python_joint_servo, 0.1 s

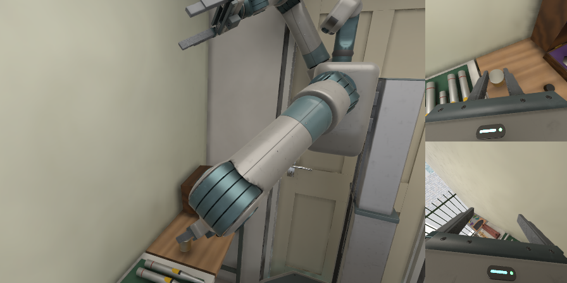R joints 151 -5 -103 101 76 -28 118, 453 355 774, 49 76 -43, 59 -65 -48, 128. L joints 45 65 -105 122 -18 -50 -82, 486 325 75, 70 -14 -70, -20 -98 0, 44. Torso joints 795. Camera 82 956 661, 41 -87 -28, -90 -44 3
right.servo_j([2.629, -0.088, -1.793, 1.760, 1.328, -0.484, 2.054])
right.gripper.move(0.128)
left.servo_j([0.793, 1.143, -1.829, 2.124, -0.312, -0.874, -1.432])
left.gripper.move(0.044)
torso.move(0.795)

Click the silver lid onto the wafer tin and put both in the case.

right.servo_j([2.630, -0.087, -1.793, 1.761, 1.329, -0.484, 2.053])
left.servo_j([0.827, 1.110, -1.849, 2.196, -0.271, -0.971, -1.462])
left.gripper.move(0.034)
